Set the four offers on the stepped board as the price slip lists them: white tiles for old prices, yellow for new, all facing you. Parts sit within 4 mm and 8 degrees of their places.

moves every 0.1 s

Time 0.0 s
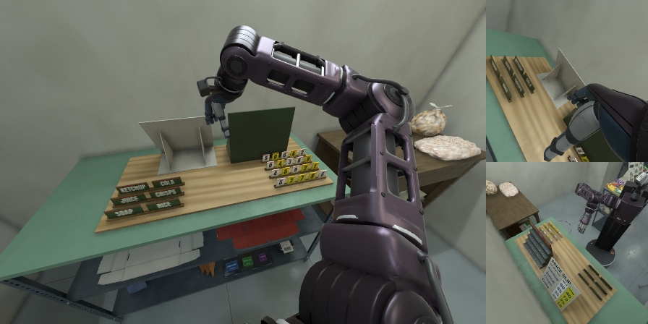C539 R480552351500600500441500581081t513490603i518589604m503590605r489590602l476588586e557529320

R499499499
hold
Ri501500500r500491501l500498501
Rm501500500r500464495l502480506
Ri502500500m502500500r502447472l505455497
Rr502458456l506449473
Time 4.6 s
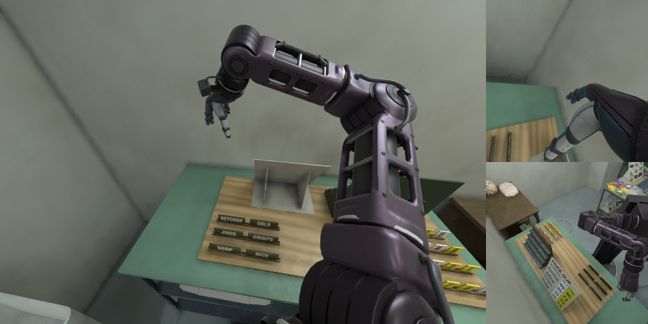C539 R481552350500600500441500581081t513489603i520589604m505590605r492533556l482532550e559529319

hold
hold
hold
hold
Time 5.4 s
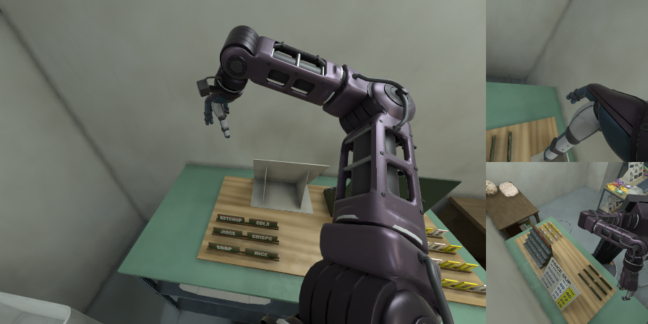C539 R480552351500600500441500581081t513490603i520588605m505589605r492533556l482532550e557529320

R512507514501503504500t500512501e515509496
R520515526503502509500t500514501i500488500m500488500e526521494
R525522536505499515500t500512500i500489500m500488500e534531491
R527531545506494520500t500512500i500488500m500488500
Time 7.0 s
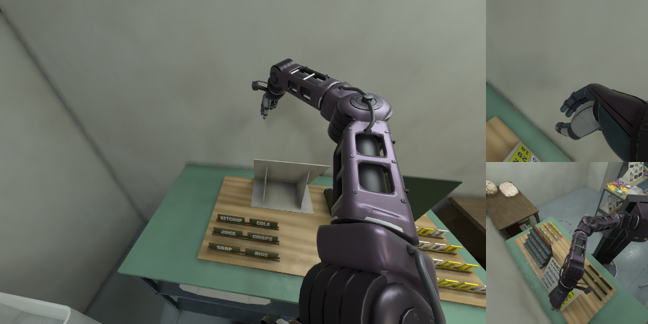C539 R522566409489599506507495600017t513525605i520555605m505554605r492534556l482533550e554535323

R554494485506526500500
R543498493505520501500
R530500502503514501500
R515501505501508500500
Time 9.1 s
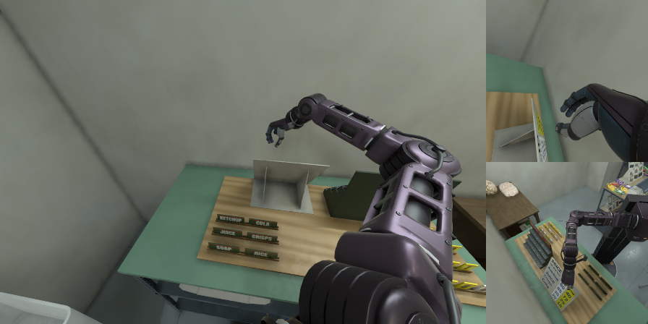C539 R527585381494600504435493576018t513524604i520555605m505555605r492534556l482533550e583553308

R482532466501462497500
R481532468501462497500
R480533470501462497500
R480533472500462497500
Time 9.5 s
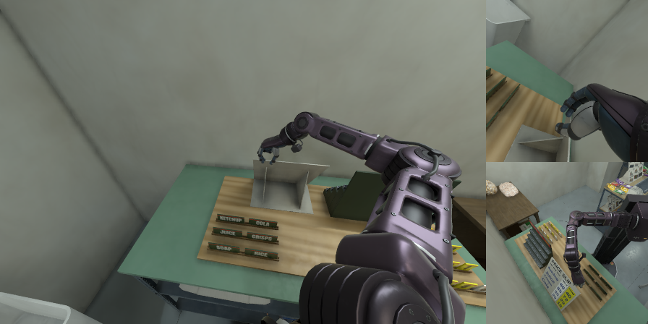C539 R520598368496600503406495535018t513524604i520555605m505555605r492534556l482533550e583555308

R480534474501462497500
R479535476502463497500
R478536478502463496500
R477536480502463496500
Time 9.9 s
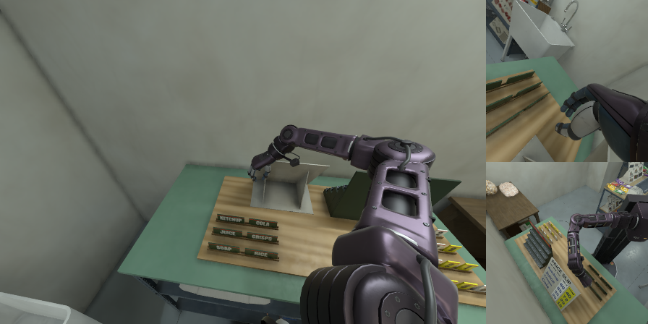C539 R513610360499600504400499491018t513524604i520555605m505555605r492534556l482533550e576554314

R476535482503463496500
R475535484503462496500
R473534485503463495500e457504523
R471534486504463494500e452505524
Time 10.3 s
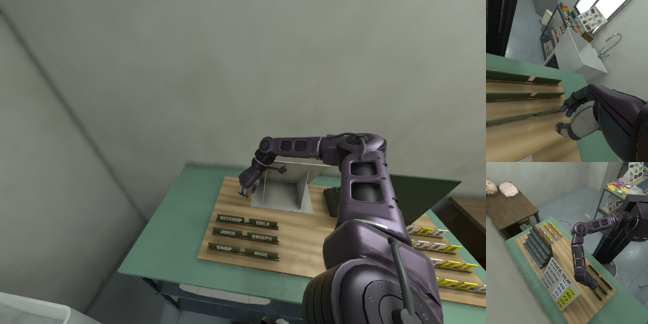C539 R503626353502600508421507438018t513524604i520555605m505555605r492534556l482533550e562555323

R470533486504464494500e449509520
R469534487505464494500e449512516
R470533488505465494500
R472532489506468495500
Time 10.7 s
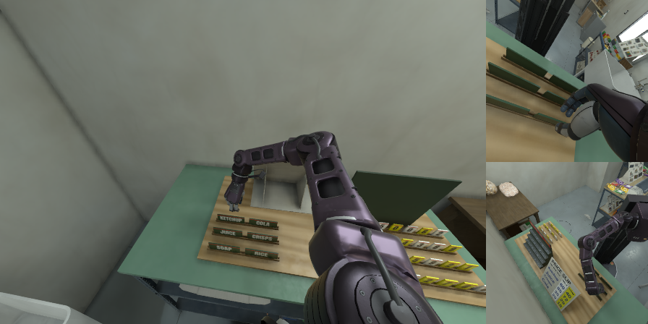C539 R491639349504599516461516409018t513524604i520555605m505555605r492534556l482533550e542559330

R478529491505476496500
R486525494504484498500
R493517497502492499500
R497508498
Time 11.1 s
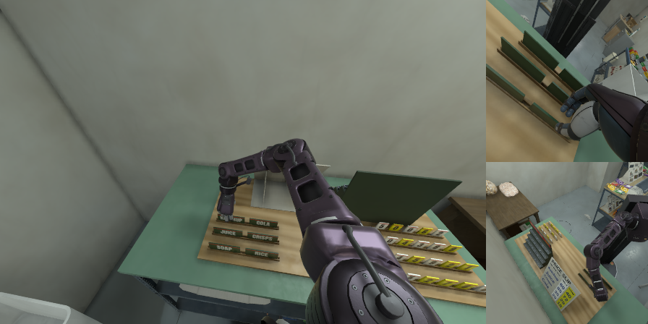C539 R485649347503598521485522403018t513524604i520555605m505555605r492534556l482533550e531565331

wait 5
R500499498
hold
R500499498
R500499498
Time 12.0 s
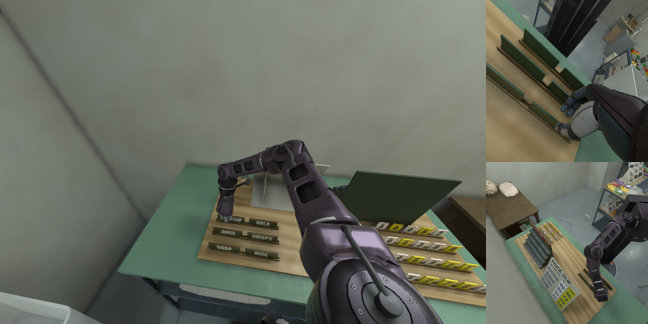C539 R485650346503598522485522404018t513524604i520555605m505555605r492534556l482533550e530565331

hold
hold
R499507500
R498514502
R498518501e488510499
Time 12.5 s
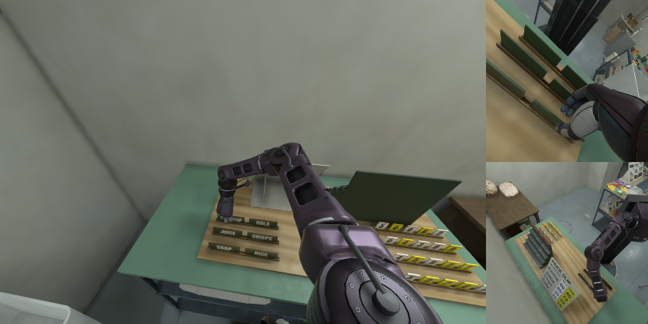C539 R484653347503598521485522403018t513524604i520555605m505555605r492534556l482533550e529567331

R498517500501499500500e492510498
R499511499e494505499
Re500504499
hold
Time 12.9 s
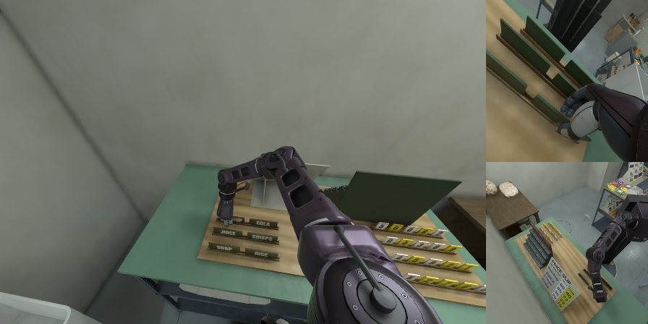C539 R484657347503597522486522404018t513524604i520555605m505555605r492534556l482533550e526570330

Rt500505500i500497500m500496500
hold
Rt500505500i500496500m500496500
Rt500505500i500496500m500496500
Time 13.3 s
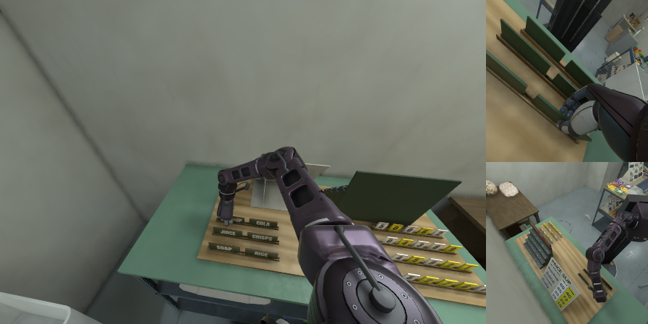C539 R484657347503597522486522404010t513528605i520552605m505551605r492534556l482533550e526570330

Rt500504500i500496500m500496500
Rt500505500i500496500m500496500
Rt500505500i500496500m500496500
Rt500501500i500496500m500501500
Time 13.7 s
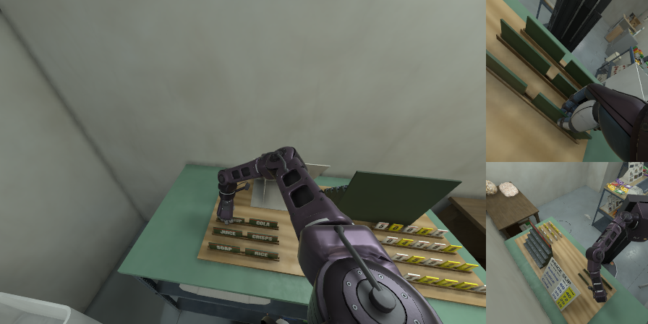C539 R484657347503597522486522404002t513533605i520547605m505547605r492534556l482533550e526570330

R500498498t500502499i500498500m500499499
R500494499t500507497m500497498r500500499l501500499
R500487499t501512496i499497498m500495498r500500497l501500498
R499477497t501512496i499496498
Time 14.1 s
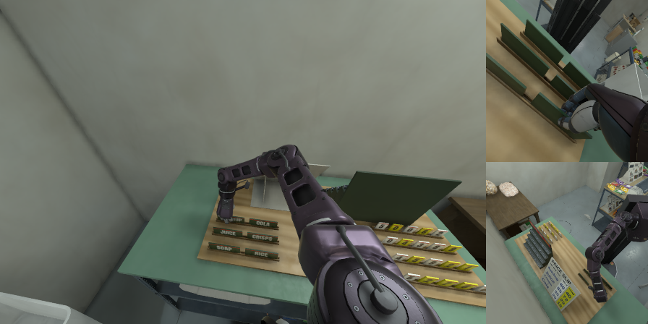C539 R484654347503597522486522404000t513534604i520547605m506547605r492534554l482533549e527569330

R500469495501500499500l500500498
R499465495504500499500t501509497i499495498m499495498r500500498l500500498e512471502
R499467495507501499500m499494498r500500498
R499475495508500499500r500500498l501500498
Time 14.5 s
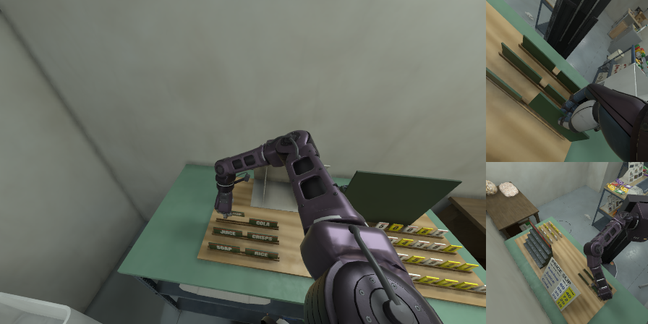C539 R484641346504596529486529405000t513534604i520547605m505546605r492534552l482533547e532559331

R500484496507500498500
R500492498505500499500r500500498l500500498
hold
hold
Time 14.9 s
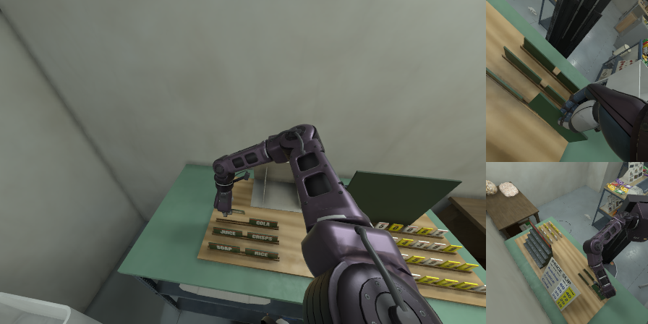C539 R484638346505594534486534407000t513534605i520547605m505546605r492534549l482533544e534555331

Rr500501498l500501499
hold
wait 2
B498498500
Rm500495497r500501499l500501499 B493493500
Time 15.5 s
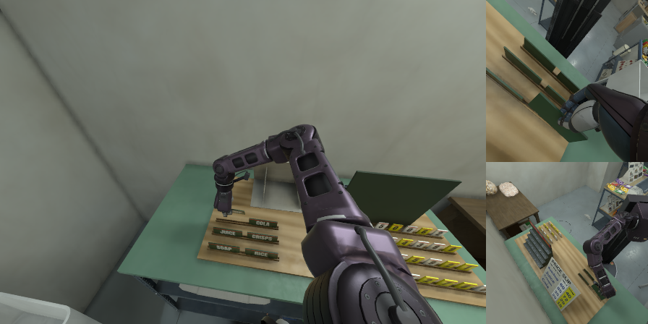C539 R484639346505594534486534407000t513534605i520547605m505546605r492535548l482534544e534555331

B488488500
B484484500
B479479500
B475475500
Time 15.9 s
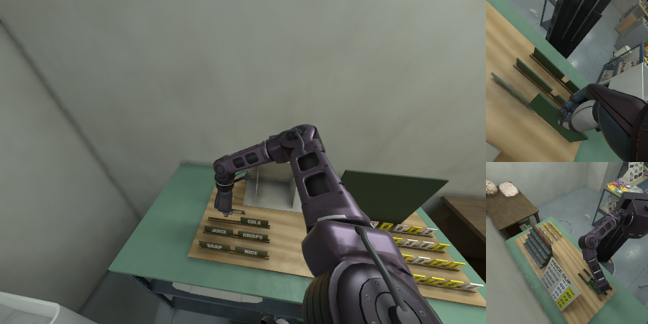C539 R485639346505594534486534407000t513534605i520547605m506546605r492536547l482535543e533555331

B471471501
B467467501
B463463500
B460460500
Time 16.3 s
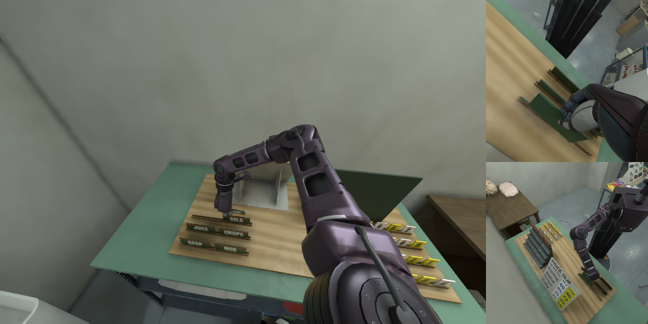C539 R485639346505594534486534407000t513534605i520547605m506546605r492536547l482535543e531555332

B457457500
B455455501
B453453501
B450451500
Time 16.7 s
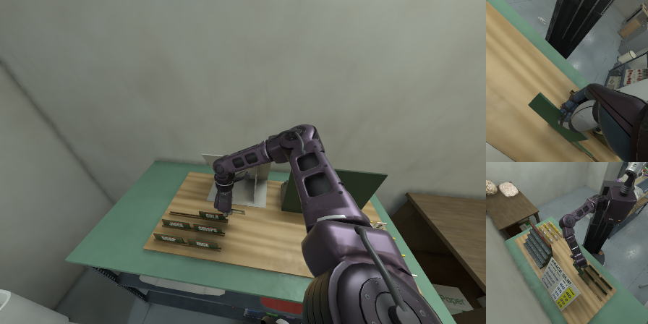C539 R484639346505594534486534407000t513534605i520547605m506546605r492536547l482535543e531555332

B449449500
B449449500
Rt499509497r499501500 B448448501
B448448501
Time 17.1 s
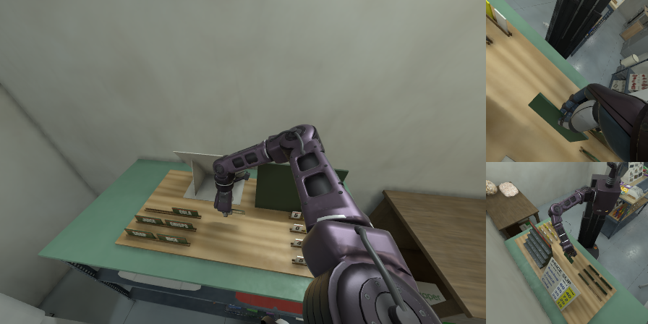C539 R484639346505594534486534407000t513534605i520547605m506546605r492536547l482535543e534555331

B449449500
B450450500
B452451501
B453453501
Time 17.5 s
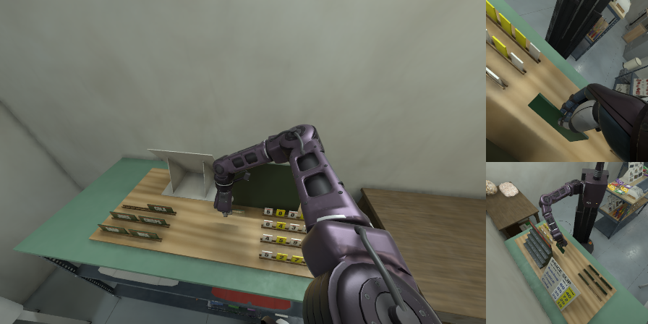C539 R484638346505594534486534407000t513534605i520546605m506546605r491536547l482535543e530555332

B455455500
B457458500
B461461500
B464464500
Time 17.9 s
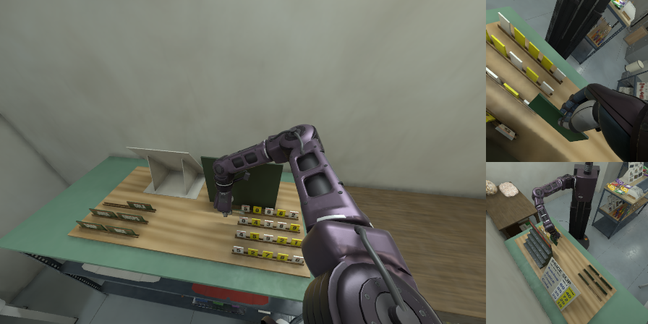C539 R484638346505594534486534407000t513534605i520546605m506546605r491536547l482535543e530555332

B467467500
B471472501
B476476501
B481480500
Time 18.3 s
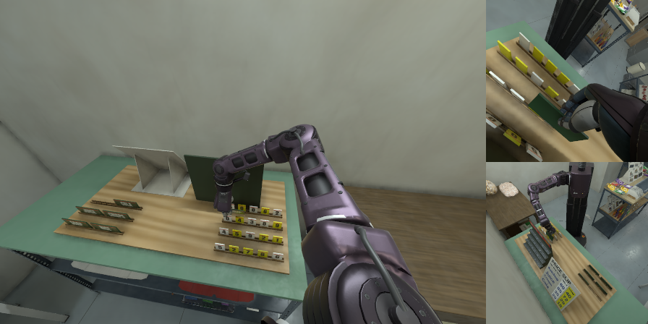C539 R484638346505594534486534407000t513534605i520546605m506546605r491536547l482535543e531555332

B485485500
B489489500
B494494500
Rt501510497i499496499
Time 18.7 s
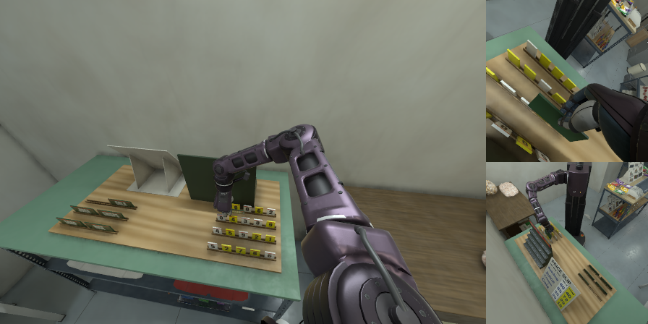C539 R483638346505594534486534407000t513534605i520546605m506546605r491536547l482535543e532555331

hold
hold
hold
hold
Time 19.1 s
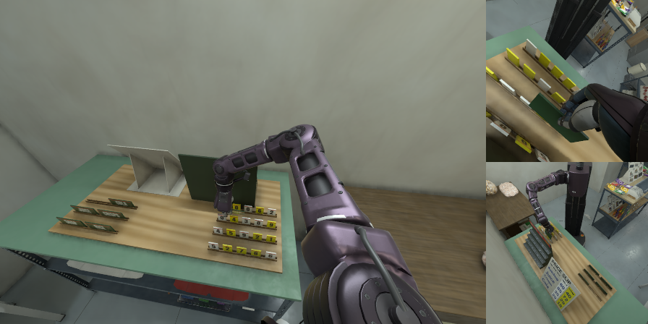C539 R484639346505594534486534407000t513534605i520547605m506546605r491536547l482535543e534555331

hold
hold
hold
R501492497499504501500
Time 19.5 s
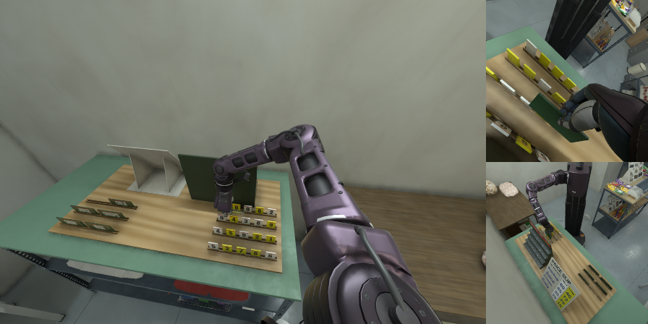C539 R484638346505594534486534407000t513534605i520547605m506546605r491536547l482535543e534555331

R503484495499508501500e517499498
R505478493498516502500
R507477491496522504500
R509476490495529506500
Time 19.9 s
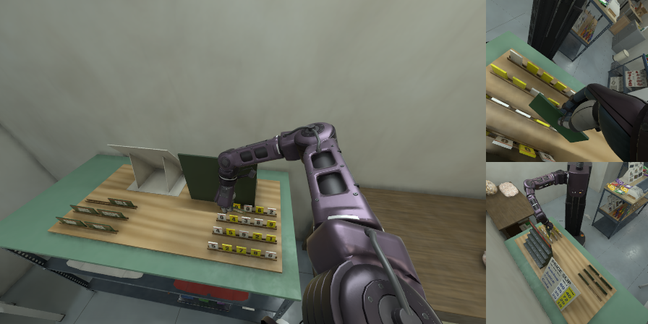C539 R486630343508596528463529412000t513534605i520547605m506546605r491536547l482535543e542553330

R510476490495533506500
R510474491496535506500e537489488
R509474492497535506500e537492486
R508474494497535507500e539494483
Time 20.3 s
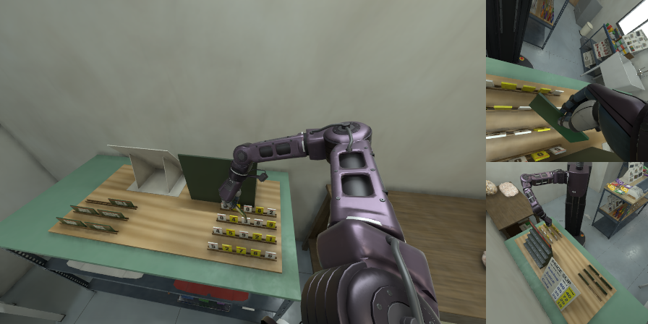C539 R490622340511597520429522433000t513534605i520547605m506546605r491536547l482535543e556550326

R508473496498535507500
R507471498498535506500
R506469501498536506500
R505468504498536505500
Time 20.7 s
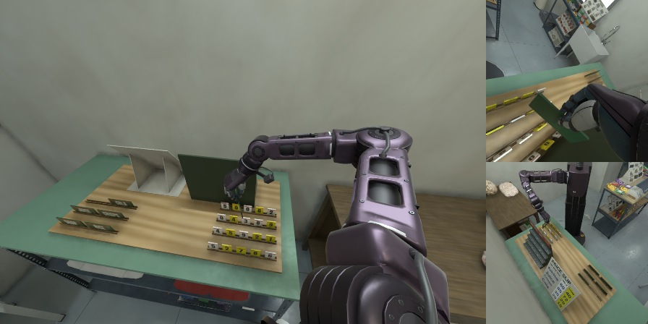C539 R493609340510599511403512480000t513534605i520547605m506546605r491536547l482535543e569549319

R504467507499536505500
R503467510499536504500
R503467513499536504500
R503467516499536504500
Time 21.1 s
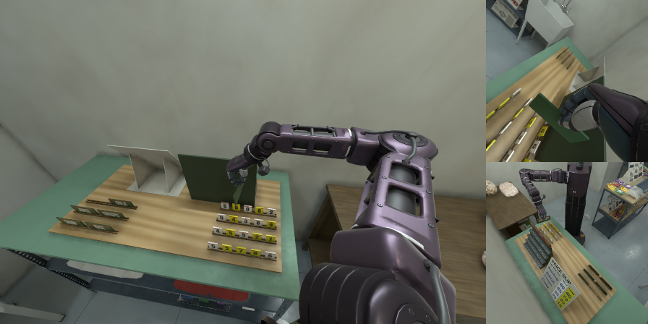C539 R495598343508599506403507522000t513534605i520547605m506546605r491536547l482535543e576549314

R502468519500536503500
R502470523500537503500
R501473526499536502500
R501476529499536502500
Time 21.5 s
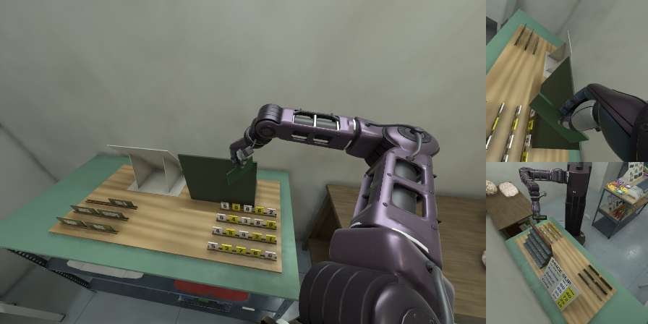C539 R496585354506600501428504569000t513534605i520547605m506546605r491536547l482535543e574546315

R501479533498536501500e481481510
R502484536498536501500e477479511
R502489538497536500500
R501499538495536499500
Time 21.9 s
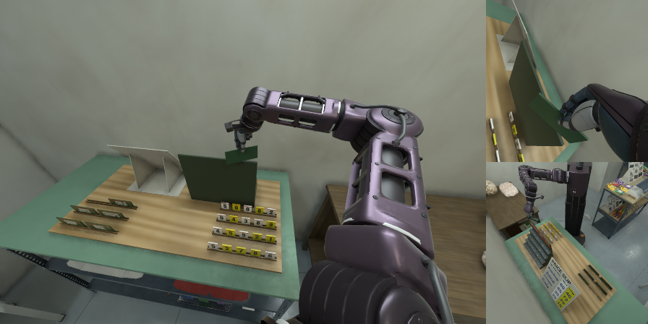C539 R497580368503600494469506595000t513534605i520547605m506546605r491536547l482535543e566539319

R499511538492534499500
R497531533489530500500
R496548526486524501500
R496554515488516501500e473515513
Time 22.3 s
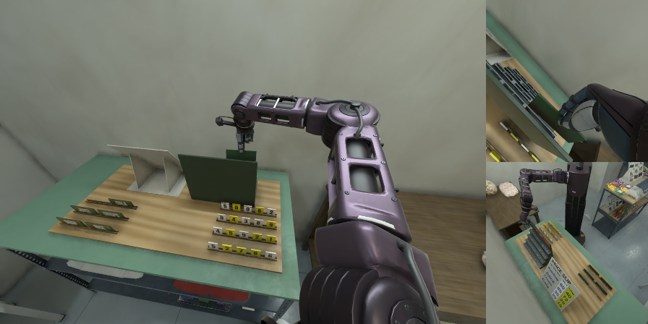C539 R496592380498597478506522597000t513534605i520547605m506546605r491536547l482535543e552539325

R496551506491509501500e481515509
R497540500495503501500
R499527498497501501500
R500514498
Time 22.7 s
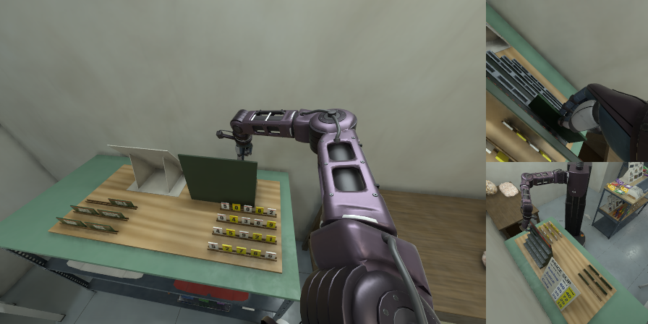C539 R495607380496595471511530595000t513534605i520547605m506546605r491536547l482535543e546544328

R500505498500500500500
hold
hold
Rt500509496
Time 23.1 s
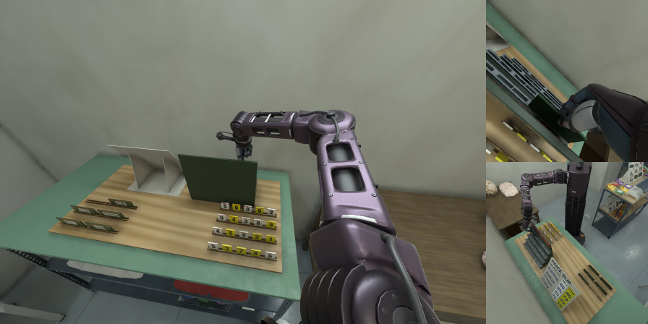C539 R495607380496596471511529595000t513534605i520547605m506546605r491536547l482535543e546545328

R500499499500502500500
R502500499500504501500
R503501499500507502500
R504501499501508502500
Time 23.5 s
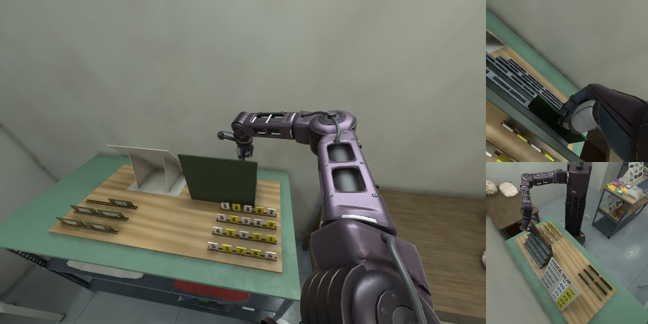C539 R496608381492595471516530594000t513534604i520547605m506546605r491536547l482535543e547545328

R503501499501507501500
R501503498
R500505498
R499506498
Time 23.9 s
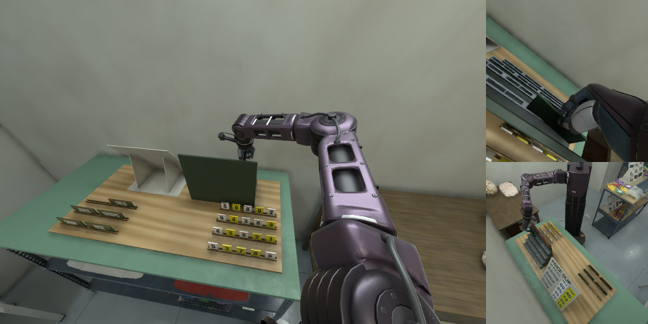C539 R496609381491596472521529593000t513534604i520547605m506546605r491536547l482535543e547545328

R500505499
R500505499
R500507498
R500499499500500500500
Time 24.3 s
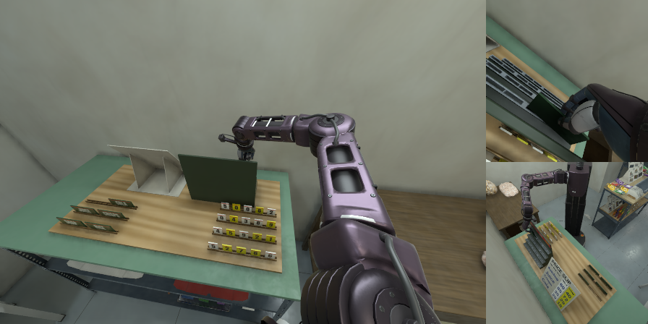C539 R496611381490596472521529593000t513534604i520547605m506546604r491536547l482535543e547546328

R499497499
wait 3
R500499498
hold
R500499498
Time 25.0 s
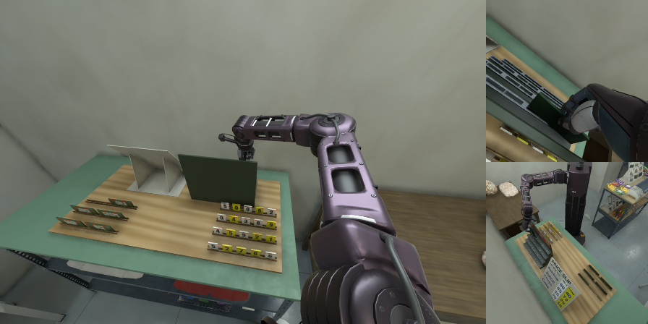C539 R496610381490596472521529593000t513534604i520547605m506546605r491536547l482535543e547546328

R500500497
hold
R500499498
R500498498
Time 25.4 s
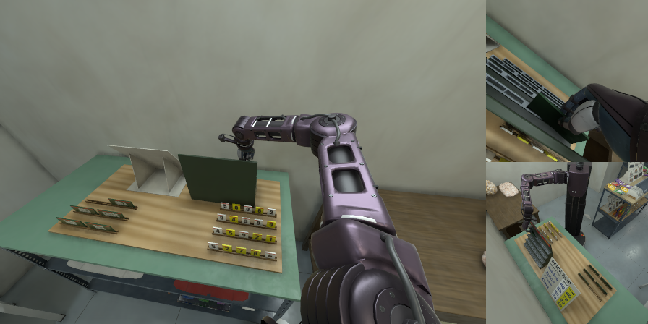C539 R496611380490596472520529593000t513534604i520547605m506546605r491536547l482535543e548546328

hold
hold
hold
R500499499500497500500
R500500499500494500500
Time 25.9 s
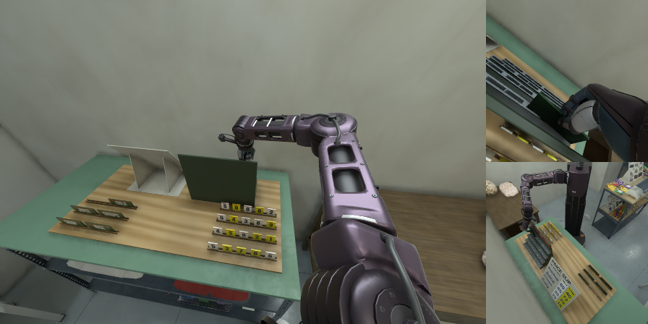C539 R496610380491596472519529594000t513534604i520547605m506546605r491536547l482535543e548546328

R500500499500492500500
R499500500500492500500
R499501500500494500500
R500502499
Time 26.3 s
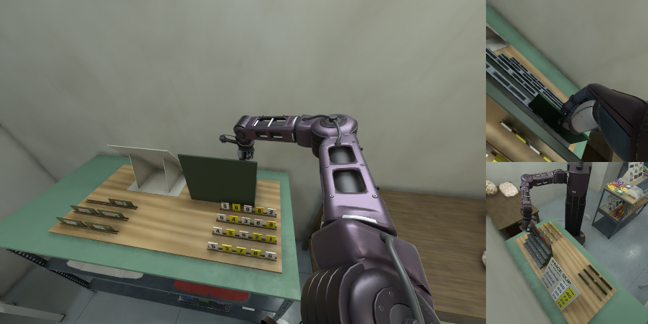C539 R496611381494596471510529595000t513534604i520547605m506546605r491536547l482535543e548547328

R500503498500499500500
R500504498
R500505498
R500506498
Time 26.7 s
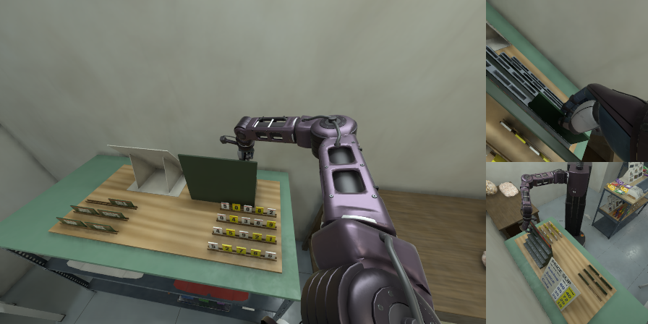C539 R496612381493596471509529595000t513534604i520547605m506546604r491536547l482535543e548547328

R500499500
hold
hold
hold
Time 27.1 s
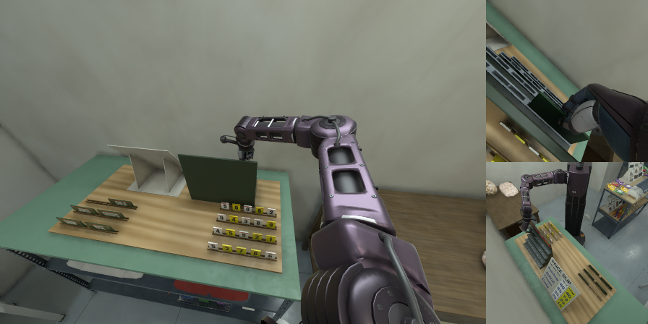C539 R497612381494595471509529595000t513534604i520547605m506546605r491536547l482535543e548547328

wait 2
R499498498
R499497497
R499496497
hold
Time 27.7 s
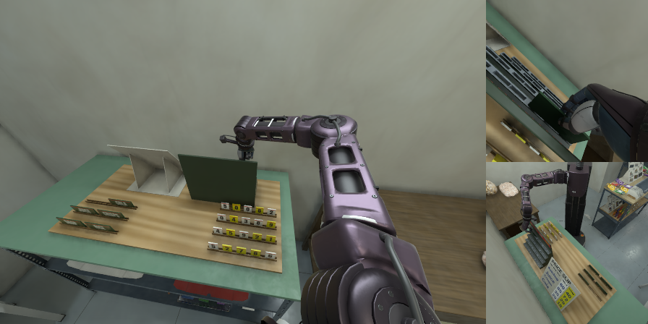C539 R496611381494596471509529595000t513534604i520547605m506546605r491536547l482535543e548547328

hold
R500498499
hold
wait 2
R500500499
